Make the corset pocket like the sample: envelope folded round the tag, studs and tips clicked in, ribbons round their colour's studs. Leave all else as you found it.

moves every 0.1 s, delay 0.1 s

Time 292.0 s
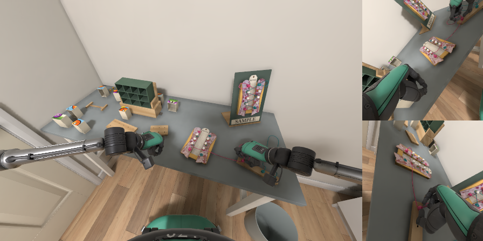C546 R566624314506599510444495582006t518532606i518562608m507544575r490540566l479539559e624534234 L471612315500600500439500421000t514459623i518448626m506456568r490458560l478460554e378547265 E500541

hold
Ri501495500
Ri501495500
Rt500501500i501495500
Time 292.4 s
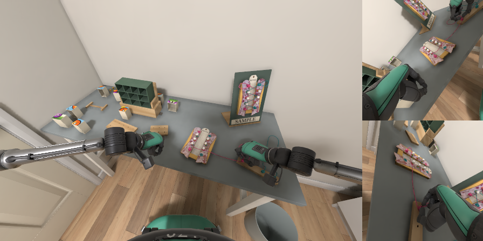C546 R566624314506599510444495582000t518537606i519556608m507544575r490540566l479539559e624534234 L471612315500600500439500421000t514459623i518448626m506456568r490458560l478460554e378547265 E500541

R500500500t500497499i500499499
Rt500500498i500498497m500500498r500500499l500500499
Rt500503498i500496497m500500497r500500497l500500498
Rt501505499i501496499m500500497l500500497
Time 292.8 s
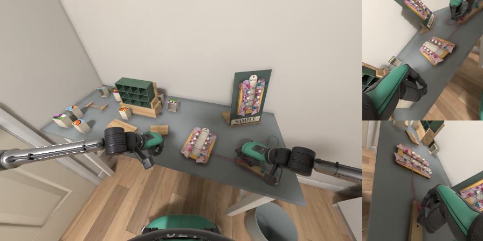C546 R566624314506599510444495582000t517537605i519553606m507544573r491540565l479540558e624534234 L471612315500600500439500421000t514459623i518448626m506456568r490458560l478460554e378547265 E500541

Rt500500502i500500502m499500501r500500502l500500501
Rt500498501i500498501
Ri500497500
Ri500496500m500500501
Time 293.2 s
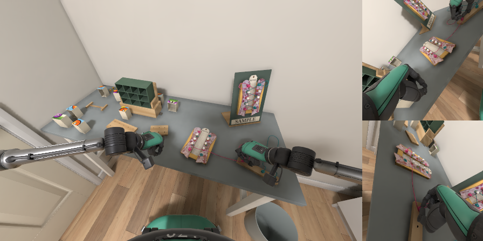C546 R566624314506599510444495582000t518536606i519551607m506544573r491540566l479539559e624534234 L471612315500600500439500421000t514459623i518448626m506456568r490458560l478460554e378547265 E500541

Rt500502500i500499500
Rt500505499i500498499m500500499r499500498l500500499
Rt501508497i501496497m500500497r500500497l500500497
Ri501495497r500500497
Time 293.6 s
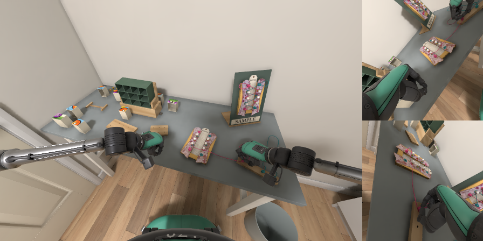C546 R566624314506599510444495582000t518538606i519550607m506544572r490540565l479540558e624534234 L471612315500600500439500421000t514459623i518448626m506456568r490458560l478460554e378547265 E500541

Rm500500497r500500497l501501498
Rm500500497r500500497l501501498
Rm500500497r500500497l501501498
R500498500m500500497r500500497l500500498
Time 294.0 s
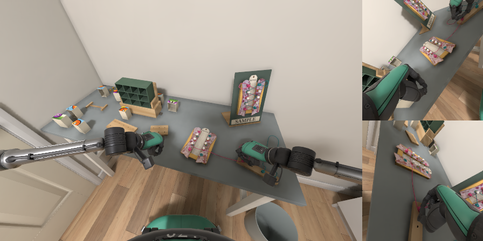C546 R566624314506599510444495582000t518538606i519550607m506544568r490540561l479541555e624534234 L471612315500600500439500421000t514459623i518448626m506456568r490458560l478460554e378547265 E500541

R500491500m500500497r500500497l500500498
R499484501m500500497l500500498
R497479500500498500500m500500497r500501498l500501498
R492481500500494500500
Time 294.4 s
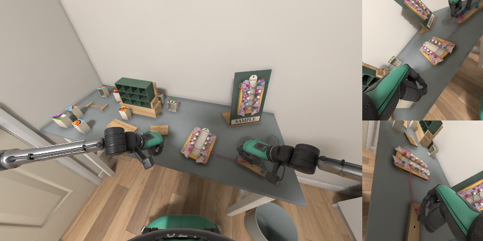C546 R565618314506599510443495582000t518538606i519550607m506544565r490540558l479541552e624532232 L471612315500600500439500421000t514459623i518448626m506456568r490458560l478460554e378547265 E500541

R484489502500488500500m500501498l500501499
R478498503500485500500r499501499
R477503502500483500500m500501499
R476503502500483501500r500501499
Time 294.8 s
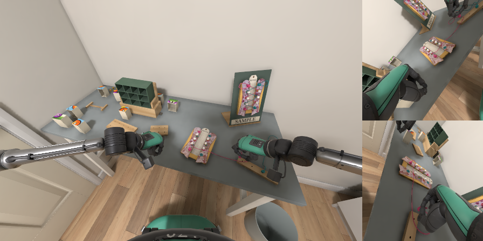C546 R557616315504599511427495568000t518538606i519550607m506545563r490541557l478542551e624534236 L471612315500600500439500421000t514459623i518448626m506456568r490458560l478460554e378547265 E500541

R476502502500483501500r500502499
R474502504500484500500e495506525
R468501509500487500500e492506533
R463498515500492500500
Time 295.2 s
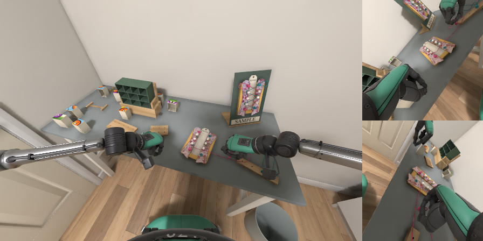C546 R545617317501599512414494550000t518538606i519550607m506545563r490543556l478542551e622537247 L471613315500600500439500421000t514459623i518448626m506456568r490458560l478460554e378547265 E500541

R461497518
R466496517500499500500
R481498510
Li500502499
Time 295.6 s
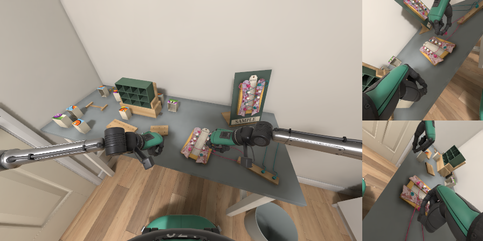C546 R532616323501599511412495547000t518538606i519550607m506545563r490543556l478542551e617540260 L471613315500600500439500421000t514459623i518448626m506456568r490458560l478460554e378547265 E500541

R501499499 Lt501498498
Lt501498499
hold
hold
R482499510
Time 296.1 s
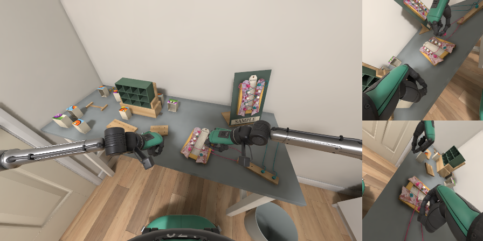C546 R532616323500599511412495547000t518538606i519550607m506545563r490543556l478542551e617540260 L471613315500600500439500421000t514459623i518448625m506456568r490458560l478460554e378547265 E500541

R465498520
R458498523 Lt501497499
R460500522
R462501520 Li500503499
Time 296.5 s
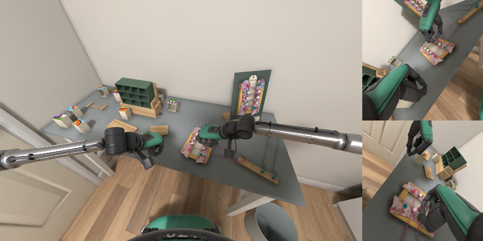C546 R517615332500599511412495547000t518538606i519550607m506545563r490543556l478542551e607544274 L471613315500600500439500421000t514459623i518448625m506456568r490458560l478460554e378547265 E500541

R463503520e470507529
R465507519
R469511519
R477516519
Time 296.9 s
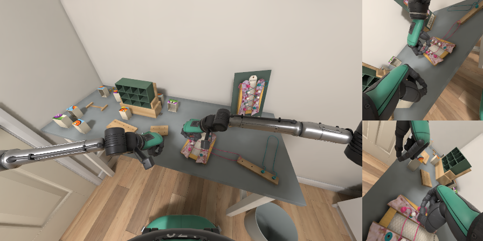C546 R502619341501599511412495547000t518538606i519550607m506545563r490543556l478542551e594548286 L471613315500600500439500421000t514459623i518448625m506456568r490458560l478460554e378548265 E500541

R486517521
R500511525
R513504528
R519498528501500500500
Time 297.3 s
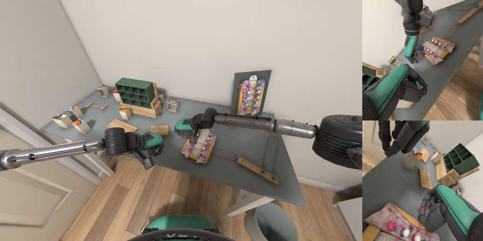C546 R500623350500599511412495547000t518538606i519550607m506545563r490543556l478542551e587551289 L471613315500600500439500421000t514459623i518448625m506456568r490458560l478460554e378548265 E500541

R521495525
R522489516
R523484507
R524481500e518488492
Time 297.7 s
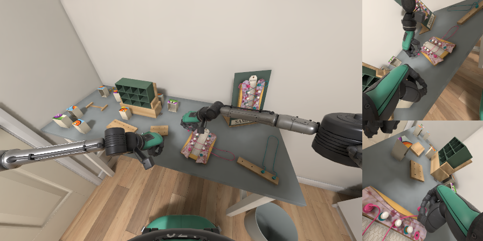C546 R509620358500599511412495547000t518538606i519550607m506545563r490543556l478542551e590549288 L471613315500600500439500421000t514459623i518448625m506456568r490458560l478460554e378548265 E500541

R525482497e520488490
R527486491e522490486
R528491484
R527496475
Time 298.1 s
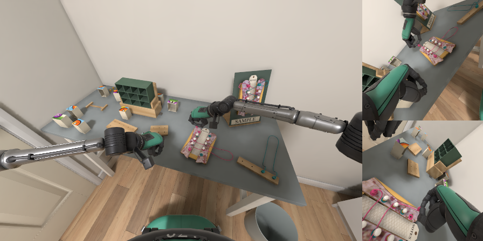C546 R520613356500599512412495547000t518538606i519550607m506545563r490543556l478542551e600544282 L471613315500600500439500421000t514459623i518448625m506456568r490458560l478460554e378547265 E500541

R523501467
R513505462
R506507460
R511507465
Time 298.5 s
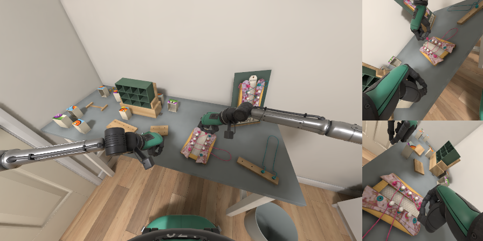C546 R527614342500599512412494547000t518538606i519550607m506545563r490543556l478542551e609543271 L471613315500600500439500421000t514459623i518448625m506456568r490458560l478460554e378548265 E500541

R521507473
R528512482
R529517489
R526517499
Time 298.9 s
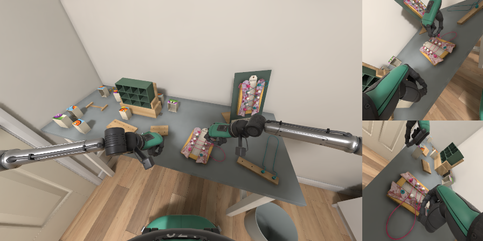C546 R537619331500599512412495547000t518538606i519550607m506545563r490543556l478542551e616542261 L471613315500600500439500421000t514459623i518448625m506456568r490458560l478460554e378548265 E500541

R522513510
R519507521
R516502529e494500512
R515499533
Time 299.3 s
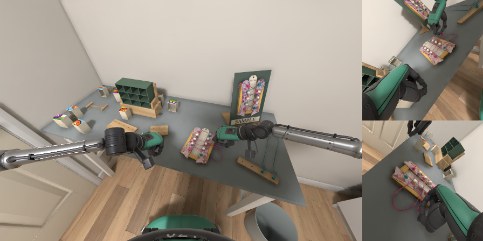C546 R546624337500599512412495547000t518538606i519550607m506545563r490543556l478542551e615543263 L471613315500600500439500421000t514459623i518448625m506456568r490458560l478460554e378548265 E500541

R513496533
R508491533
R503487530
R501490519
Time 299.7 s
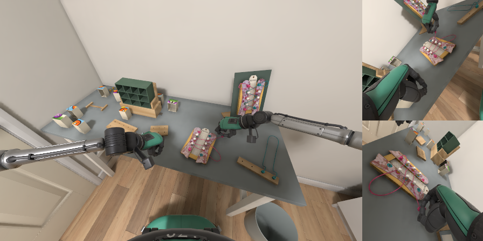C546 R550621351500599512412494547000t518538606i519550607m506545563r490543556l478542551e610544269 L471613315500600500439500421000t514459623i518448625m506456568r490458560l478460554e378547265 E500541

hold
hold
hold
R500500500
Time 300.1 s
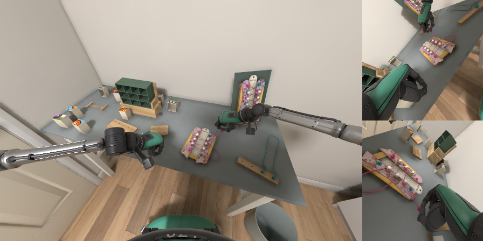C546 R551619354500599512412494547000t518538606i519550607m506545563r490543556l478542551e610544270 L471613315500600500439500421000t514459623i518448625m506456568r490458560l478460554e378547265 E500541

hold
L502500501
L510500504501499499500
L521501508501496499500e514508519
L537503513502493499500e528516532
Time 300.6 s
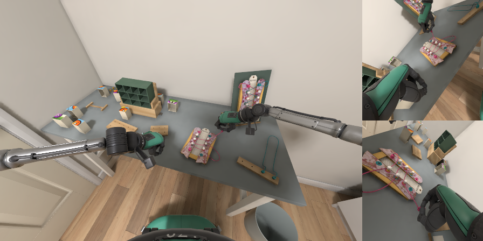C546 R551619354500599512412495547000t518538606i519550607m506545563r490543556l478542551e610544270 L474613317501600500440501420000t514459623i518448625m506456568r490458560l478460554e381549269 E500541

R497499502 L549504518502491499500e540523539
R483495510500503500500 L552507518502491498500e546526536
R468491519500506500500 L546511516503492498500e543523527
R459488523500508500500 L530518511502495499500
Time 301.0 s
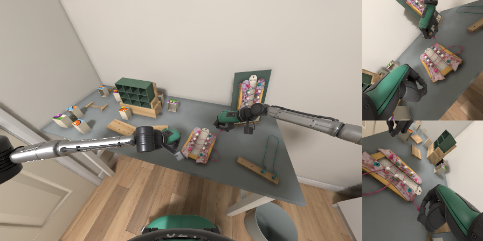C546 R545618357500599512413494550000t518538606i519550607m506545563r490543556l478542551e606544275 L493615323502600503450503414000t514459623i518448625m506456568r490458560l478460554e399559283 E500541

R457487524500508500500e474492529 L514523505
R459486525501508500500 L504523501501499500500
R462486528501509500500 L500519500
R468485532500510500500 L500511499
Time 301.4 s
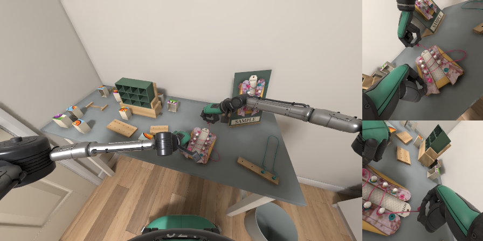C546 R529613368502599511420495560000t518538606i519550607m506545563r490543556l478542551e595542287 L500624326502600505453505412000t514459623i518448625m506456568r490458560l478460554e404564284 E500541

R475484538500511500500 L499509499t502494499i501505499r500500501l501500501
R482483543501511500500 Lt502488496i502512495r499500500l501500500
R486483544501511499500 Lt503483494i502517493m500500498r500499498l500499498
R487482545501512499500e455493519 Lm500500497
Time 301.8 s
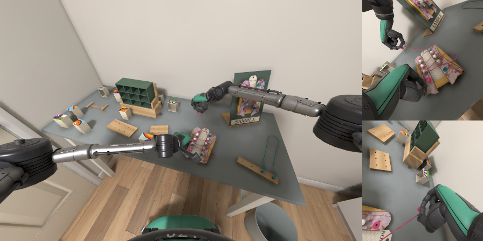C546 R519606384504599510430495571000t518538606i519550607m506545563r490543556l478542551e579541297 L500624326503600506453506412000t513457623i520450625m506456568r490458560l479460555e404564284 E500541

R487483544501512500500e449494517 Lr500499497l500499498
R489485538501510500500 L496509500t505484495m500499497l500499498
R491487532501508500500 Lr500499498
R494491525501506499500
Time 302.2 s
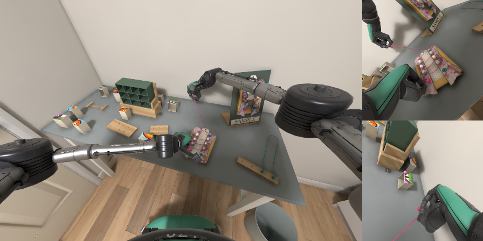C546 R514599401505599510442495582000t518538606i519550607m506545563r490543556l478542551e557539302 L500624326503600505453506412000t511456623i517450625m506455564r490457557l478458552e404564284 E500541

R495496511 Lt506484495i503517493
R496502496501499500500
R499506482500496500500
R499510471500493500500 Lt505487495i502516493
